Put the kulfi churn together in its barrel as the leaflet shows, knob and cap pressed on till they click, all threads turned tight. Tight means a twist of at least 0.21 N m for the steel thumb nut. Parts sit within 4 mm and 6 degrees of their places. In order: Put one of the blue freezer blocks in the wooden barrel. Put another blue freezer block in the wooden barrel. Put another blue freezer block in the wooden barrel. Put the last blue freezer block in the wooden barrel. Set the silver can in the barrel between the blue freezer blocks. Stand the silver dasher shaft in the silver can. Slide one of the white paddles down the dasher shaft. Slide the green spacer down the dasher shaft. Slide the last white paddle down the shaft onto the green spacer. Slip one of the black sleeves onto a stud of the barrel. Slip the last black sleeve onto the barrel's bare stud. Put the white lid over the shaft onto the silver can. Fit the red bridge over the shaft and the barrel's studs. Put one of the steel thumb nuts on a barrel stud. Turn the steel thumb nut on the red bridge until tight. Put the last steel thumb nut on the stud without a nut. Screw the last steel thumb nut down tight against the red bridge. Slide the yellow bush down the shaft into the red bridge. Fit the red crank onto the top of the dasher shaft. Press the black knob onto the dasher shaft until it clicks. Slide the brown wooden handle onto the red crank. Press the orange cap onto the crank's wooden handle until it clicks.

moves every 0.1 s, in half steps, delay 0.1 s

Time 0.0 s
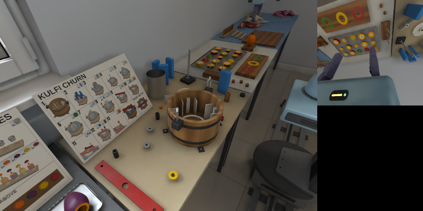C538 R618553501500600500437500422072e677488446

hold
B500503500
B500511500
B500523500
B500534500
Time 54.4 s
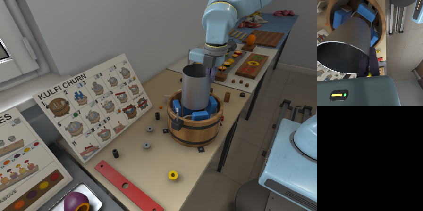C538 R536576383500600501578501437003e609489370

R500580500
R500580500
R500574500
R500566500
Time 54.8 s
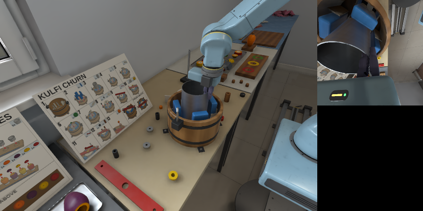C538 R536594383500600500578500437003e602493377

R500550500
R500536500
R500526500
R500522500
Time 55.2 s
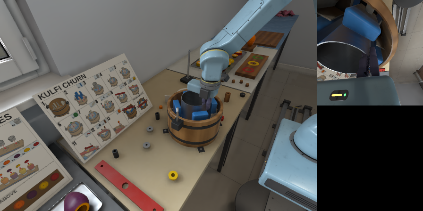C538 R536604383500600501578501437003e595496381

R500510500
hold
hold
R500500500500500500510
R500500500500500500507
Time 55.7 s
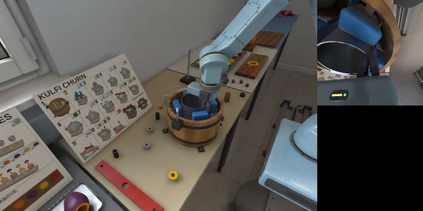C538 R536607383500600500578501437003e593497382

hold
hold
hold
hold
R502482498
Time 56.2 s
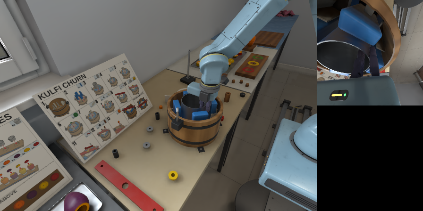C538 R536607383500600500578501437013e593497382

R503464496
R502450498
R500444508500500500512
R500446535502502498500
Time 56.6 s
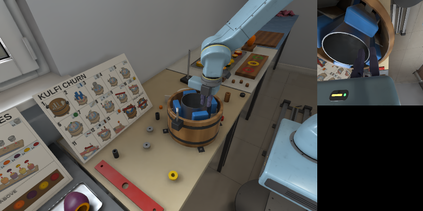C538 R536598383500600501578501437013e597495380

R499454561507502495500
R496466587510504492500
R493474601512504490500
R494484607512504488500
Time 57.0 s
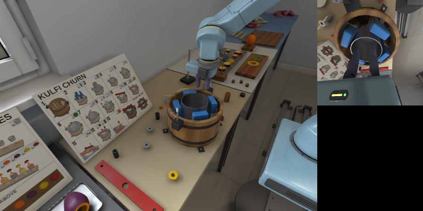C538 R536589398504600506577501436025e601494380

R494486609512506488500
R494488611512506490500
R494490609512504490500
R494490609512504490500e475532546
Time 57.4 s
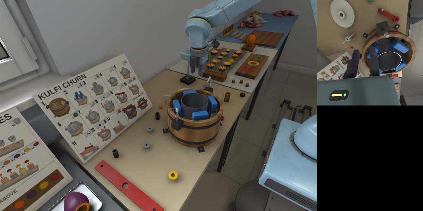C538 R534586421512598514574501433025e597498388

R492492610512504488500
R494492609512504488500
R492490608512504490500
R494490609512506490500
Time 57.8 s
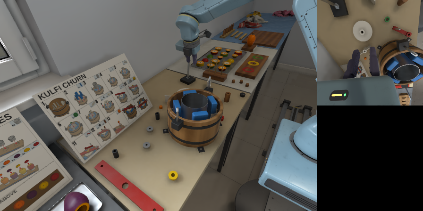C538 R533584445521595522572500431025e591505397

R492490608512506488500
R492490608512504488500
R492488606510504490500
R493488601510504490500
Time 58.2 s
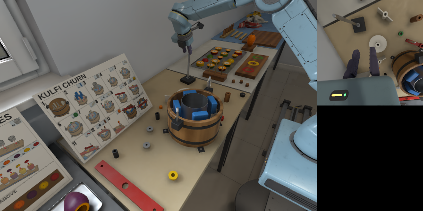C538 R531582469530591529569500428025e582516406

R493490592510502490500
R496494566507502493500
R496494542505502497500
R498496520502500498500
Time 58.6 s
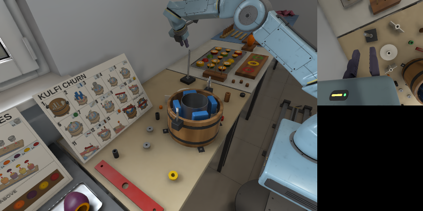C538 R530579486536587533567500426025e573531414

R499500506
hold
hold
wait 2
R509518504500498500500
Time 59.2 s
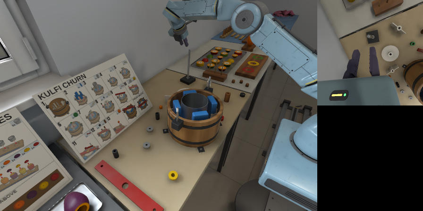C538 R530579488537587534568500426025e571534415

R519536508502496500500
R526552515
R527556517
R525552519
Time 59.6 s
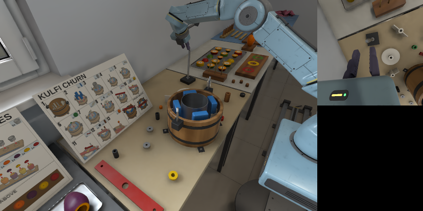C538 R534586489536586535569501427025e574532416

R517538515
R508526512
R502518511
R501508506
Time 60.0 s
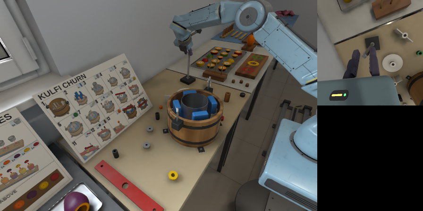C538 R538595493536586535569501427025e576534419

hold
R500500500
R500500500500498500475
hold
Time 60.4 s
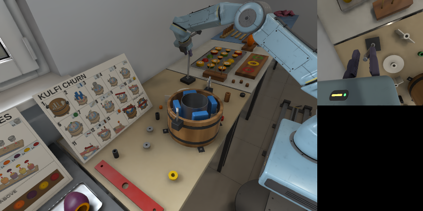C538 R538596494536586535569501427025e576535420

hold
hold
hold
hold
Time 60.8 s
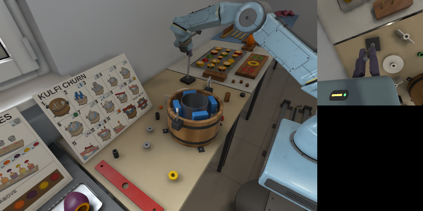C538 R538596494536586535569501428010e576534420

hold
hold
R500484500
R500468498
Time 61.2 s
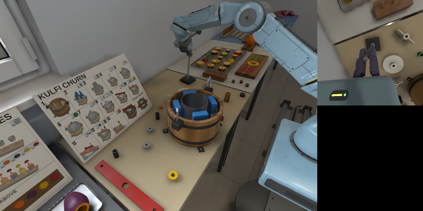C538 R538596494536586535569501428009e576534420

R498454487e508480491
R497450473
R495448442
R491452415500498500500
